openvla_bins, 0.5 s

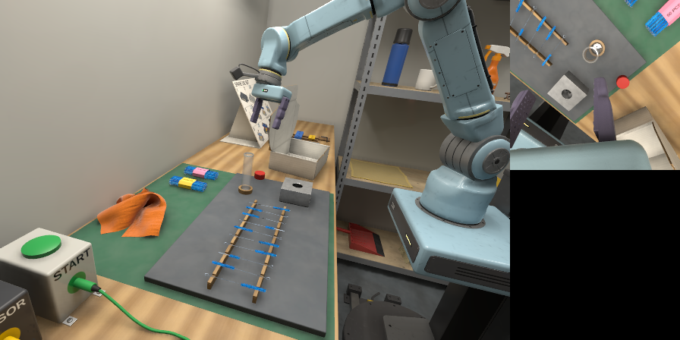R 2 -136 706, -32 94 12, -65 -31 69, 72. Base. Camera 364, 10 -92 -39

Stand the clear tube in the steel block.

112 139 120 135 113 130 255 128 128 128
